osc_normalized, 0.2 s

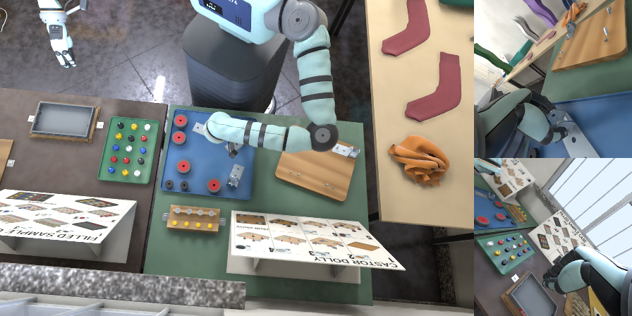R 470 -299 219, 14 10 -98, 81 57 17, 0, tips 12 34 104, 18 42 105, 4 41 105. L 318 219 30, 0 0 -100, 92 -39 0, 23, tips 13 -21 104, 17 -56 105, 3 -56 106. Base. Camera 731 373 1065, -31 -12 -94, -52 85 6

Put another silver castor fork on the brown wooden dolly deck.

[0.000, 0.000, 0.000, 0.000, 0.000, 0.000, 1.00, 0.000, 0.000, 0.000, 0.000, 0.000, 0.000, 0.000, 0.000, 0.000, 0.000, 0.000, 0.000, 0.000, 0.000, 0.000, 0.80, 0.000, 0.000, 0.000, 0.000, 0.000, 0.000, 0.000, 0.000, 0.000, 0.000, 0.000, 0.000]
